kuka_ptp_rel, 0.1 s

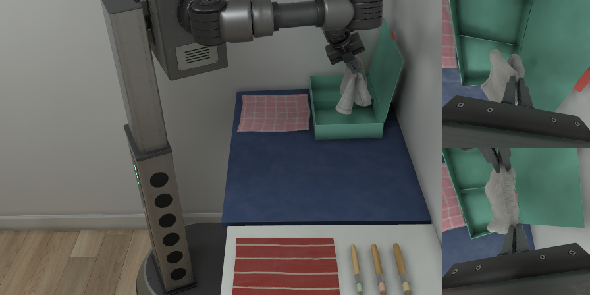R joints 91 23 -104 107 -68 -30 102, 576 -129 256, 47 7 -88, 83 -37 41, 4. L joints 106 -4 -135 83 -32 0 -114, 628 -17 257, 34 -24 -91, 83 -37 41, 6. Torso joints 870. Base. Camera -287 -1500 1093, 22 79 -57, 94 -33 -9

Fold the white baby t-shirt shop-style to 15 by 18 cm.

R: PTP_REL {A1 -0.68, A2 -0.06, A3 -0.42, A4 -0.89, A5 0.90, A6 -1.06, A7 -1.11}
R: GRIP(0.0)
L: PTP_REL {A1 -1.40, A2 0.18, A3 1.04, A4 -1.60, A5 -0.89, A6 -0.08, A7 -1.53}
L: GRIP(4.9)
